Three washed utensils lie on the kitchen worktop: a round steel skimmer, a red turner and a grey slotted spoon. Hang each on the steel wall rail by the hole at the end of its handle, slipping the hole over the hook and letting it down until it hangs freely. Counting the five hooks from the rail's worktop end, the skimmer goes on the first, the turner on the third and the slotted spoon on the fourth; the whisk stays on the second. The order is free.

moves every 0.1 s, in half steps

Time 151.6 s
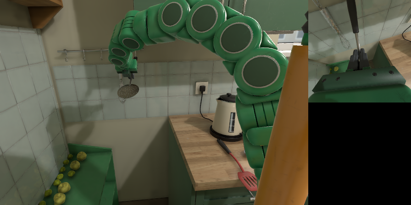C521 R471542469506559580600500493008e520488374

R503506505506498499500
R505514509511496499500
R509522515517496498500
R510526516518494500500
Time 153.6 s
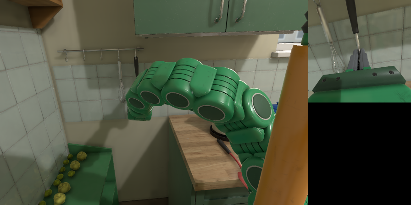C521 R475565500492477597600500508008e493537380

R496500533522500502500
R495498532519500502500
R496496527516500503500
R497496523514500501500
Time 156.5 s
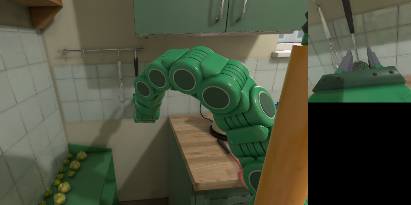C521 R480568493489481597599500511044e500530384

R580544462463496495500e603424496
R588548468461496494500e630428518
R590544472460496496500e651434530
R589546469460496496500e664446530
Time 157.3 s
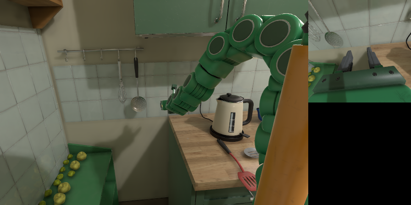C521 R519587476483538591598500519044e559508388

R592532454462496493500e564458456
R592534451462496493500e545458451
R591534445462498493500e530460450
R590534439461498491500e519462451
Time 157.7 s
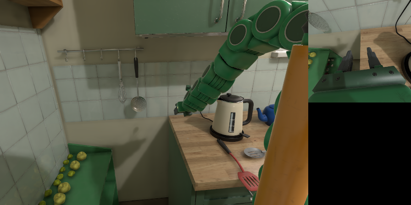C521 R538594465483561578598500522044e571500379

R590534437459498490500e505466455
R590534434461502491500
R588532430461504491500
R585532427461506491500
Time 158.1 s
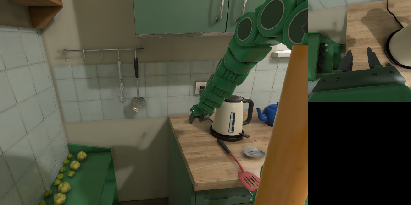C521 R555601450487580558598500521044e572495370

R583532423461508491500
R581534419461508491500e483494489
R575534417462508493500e490498497
R572534414462508493500
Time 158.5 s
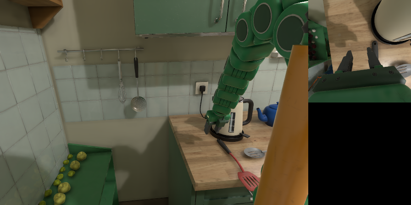C521 R571608433494593536599500516044e570493366

R568536413461508494500
R565538414461508494500
R555536423465506495500
R542534436471504494500
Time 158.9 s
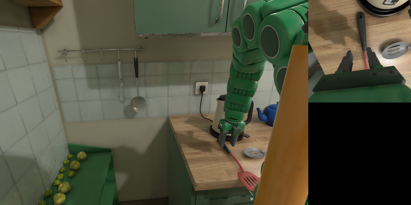C521 R584616416498599512599500512044e568495368

R529534454477504497500
R521532468481504498500
R511522483487504497500
R505508494
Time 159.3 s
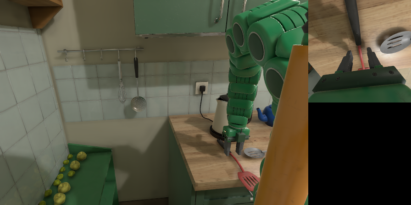C521 R587622410500600500600500509044e567499375

hold
hold
hold
R500502500
R500508500
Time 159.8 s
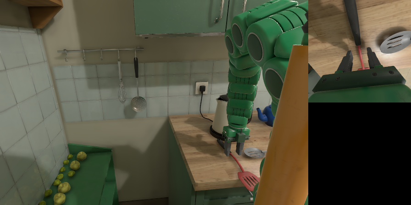C521 R587622410500600500600500509044e567499375

R500510500
R500510500
R500510500500502500500
R500512500
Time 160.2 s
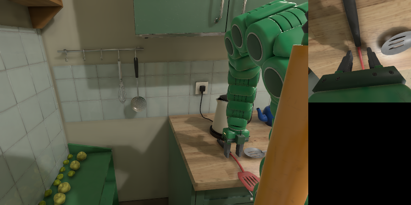C521 R587624410500600500600500508044e568500377

R500512500
R500510500
R501510498
R501510498
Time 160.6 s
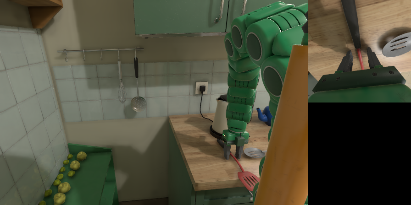C521 R587627410500600500600500508044e569502379

R500508500
hold
hold
R500500500500500500460
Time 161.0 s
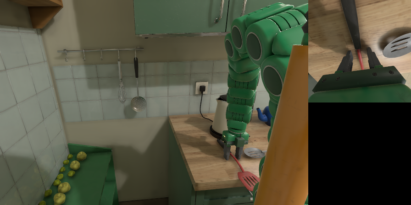C521 R587627410500600500600500508044e569502380

R501500498500500500460
R501500498500500500462
hold
hold
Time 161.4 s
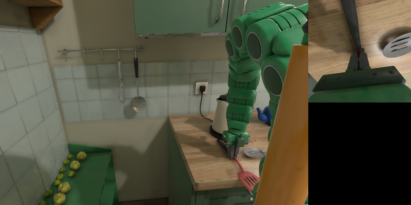C521 R587627410500600500600500508008e569502379

hold
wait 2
Re485506503
Re475510503
Re475510503
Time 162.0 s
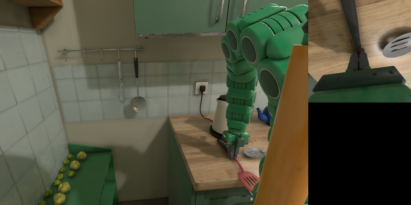C521 R587627410500600500600500509008e566503379

Re475510503
Re475512503
R502500501e472514503
R502500501e472514503
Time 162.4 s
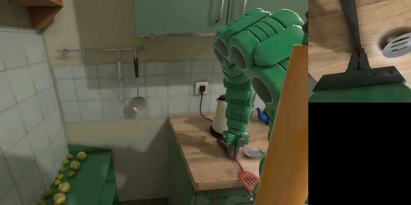C521 R587628410500600500600500509008e561505380

Re473516501
Re472516500
Re469518500
R503500500500502500500e469520500
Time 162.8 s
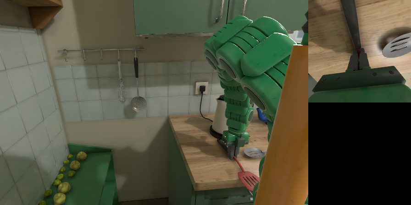C521 R587628410500600500600500509008e555509380

Re470522499
Re469524500
R502498501e467526499
Re468528498
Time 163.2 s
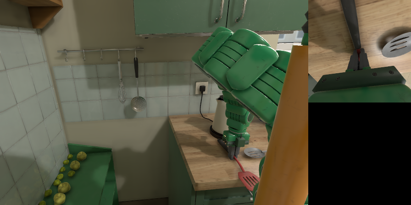C521 R587628409500600500600500508008e548514379

R500498503e468530498
R490498515500498500500e472524503
R479496532500494500500
R471492546500492500500
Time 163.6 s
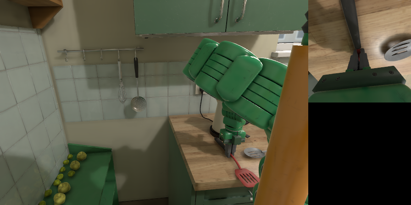C521 R584627414500600499599500511008e542519380

R464490553500492500500
R457490563502490501500
R455490569502490501500
R451492576504488501500
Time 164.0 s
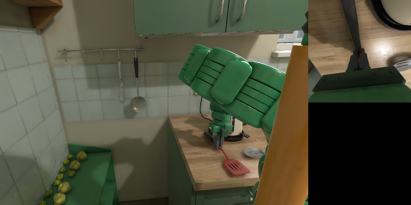C521 R575626428501600499598499519008e537521385

R447496581509486502500
R445498584512486504500e491502526
R445498587516486505500e494500523
R445498587523486506500
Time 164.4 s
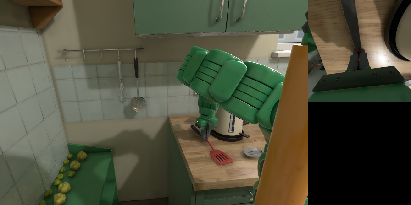C521 R563626445498600508596500529008e534523390

R445496584529488508500
R459496560534492512500
R479498532538496513500e534464487
R493498512537498512500e539468477
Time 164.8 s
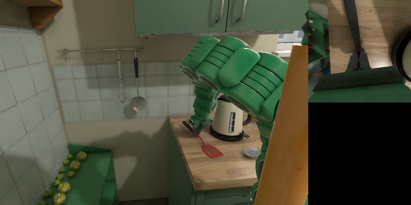C521 R555625456488595530594501534009e538518391

R499500504535500511500e550470479
R499500502531500510500e553476486
R503500497523502506500e546482491
R497476497515502504500e534474481
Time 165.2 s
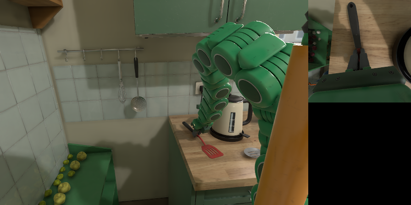C521 R555624456483587547594500534009e548513388

R486450499510502503500
R466424504510502503500
R449412505515502504500e489456434
R435412504516502505500e480462430
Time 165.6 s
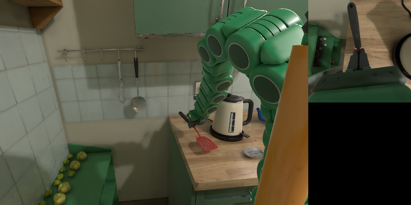C521 R549610457481582554594500533008e549504378

R426416502518502507500e482466434
R422420504521502506500e482470439
R421422505521502506500e479476444
R417424504521502506500e472482446
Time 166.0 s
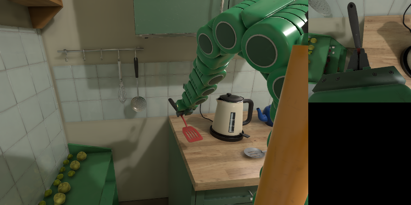C521 R530591458478571567595500531008e545497364

R414426505519502505500e466486449
R411428505518502507500e467486458
R412428506516502505500e474484469
R409430504515502504500e487480484
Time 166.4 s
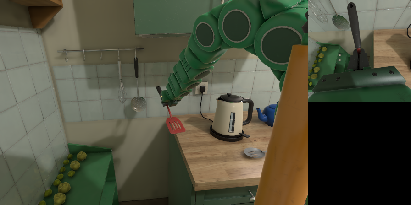C521 R513577459477563574596500529008e541493357

R407432504513502503500e500476500
R405436503510502503500e501478514
R405434506510502503500e500482526
R405440506e487488528
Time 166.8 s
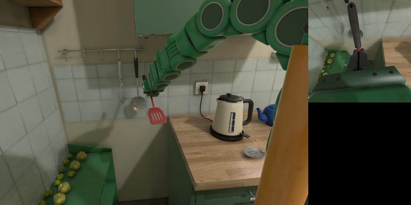C521 R491561460478556579596500527008e543488361

R405442506504502501500e473492527
R405442506503502500500
R404440507501502498500
R404446507498502499500
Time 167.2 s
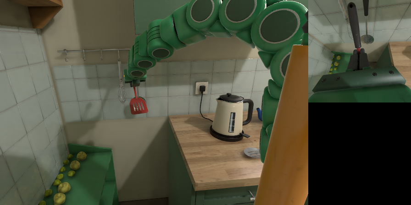C521 R471549461479557580597500525008e537486369

R404448510497502500500
R405446513497502500500
R406450514496502499500
R411456515497500497500
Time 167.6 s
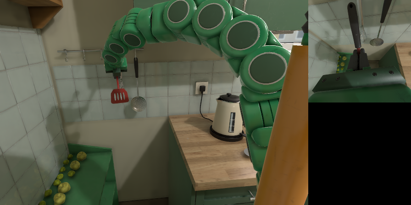C521 R451538463481561577597501523008e523487375

R418460518498500499500
R425466522500502500500
R433470525500502500500
R442476527
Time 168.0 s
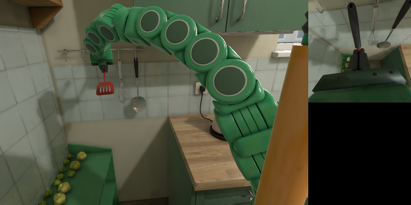C521 R438533467483563576598500522008e505493377

R456484529
R473494527
R486500517
hold
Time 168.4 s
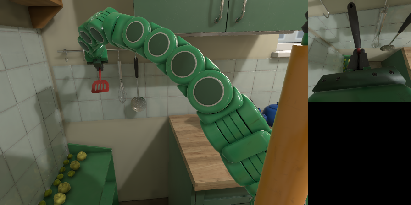C521 R431531472483562576597500522008e495498378

hold
R502496501
R500498503
R501502508
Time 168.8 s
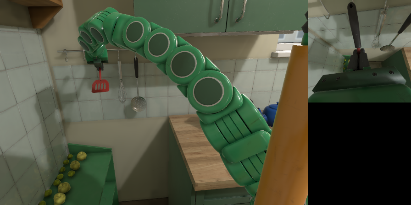C521 R431531473482562576597500522008e495498379

R500506513
R500510513
R499512507
R499512504
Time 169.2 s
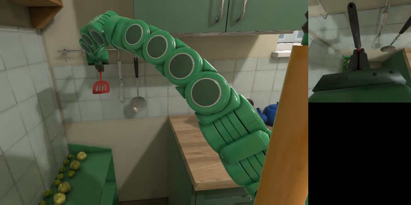C521 R431533475482562576597500522008e494500380

R499510504
R501510506
R499510504
R499510504
